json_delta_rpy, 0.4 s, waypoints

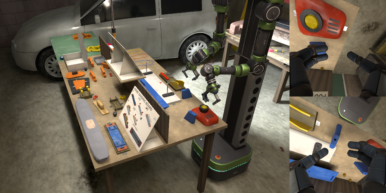R 342 -153 159, 0 0 -100, -50 87 0, 43, tips 0 -30 129, 12 30 130, -12 30 131. L 405 206 155, 9 11 -99, -19 98 9, 43, tips 0 30 129, 12 -30 130, -12 -30 130. Base. Camera 1398 1345 1154, -33 -77 -54, -92 40 -1

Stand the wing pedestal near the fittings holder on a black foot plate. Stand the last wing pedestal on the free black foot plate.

{"right": {"position": {"x": 25.8, "y": -0.4, "z": -60.1}, "rotation": {"roll": -0.6, "pitch": -0.1, "yaw": -25.6}, "grip": 0.36, "thumb": {"thumb_x": 0.0, "thumb_y": -1.9, "thumb_z": 0.2}, "index": {"index_x": 0.0, "index_y": -0.1, "index_z": -0.4}, "middle": {"middle_x": 0.0, "middle_y": 1.8, "middle_z": 0.0}}, "left": {"position": {"x": 28.4, "y": -18.5, "z": -19.6}, "rotation": {"roll": -12.4, "pitch": -10.6, "yaw": 28.2}, "grip": 0.36, "thumb": {"thumb_x": 0.0, "thumb_y": 2.0, "thumb_z": 0.2}, "index": {"index_x": 0.0, "index_y": 0.2, "index_z": -0.1}, "middle": {"middle_x": 0.0, "middle_y": -0.4, "middle_z": 0.3}}, "base": {"forward": 0.1, "left": -0.2, "turn_left": 0.0}}
